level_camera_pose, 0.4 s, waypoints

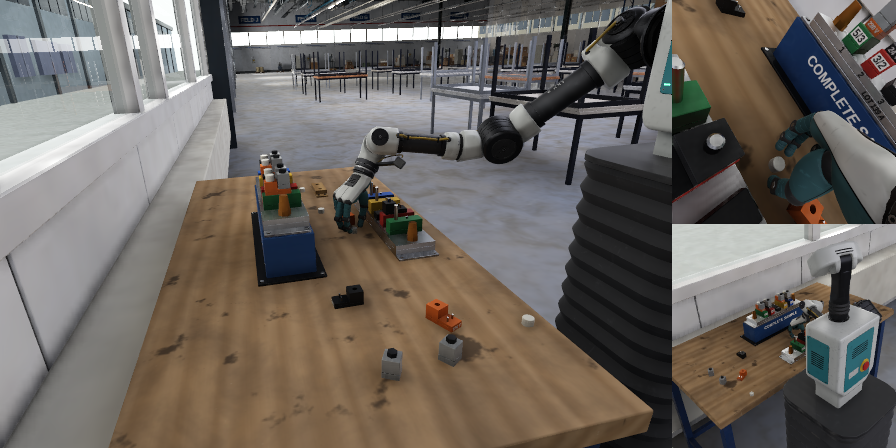R 33 426 1045, 0 100 0, -74 0 -68, 33, tips 15 23 125, 24 71 125, 6 71 125, -10 40 67, -21 39 60. Base. Camera 1327, -1 37 93, 100 4 0
R508606511500600500426500432033t500500500i500500500m500500500r500500500l500500500 B500500500

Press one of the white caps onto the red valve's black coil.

R508608511500600500426500432033
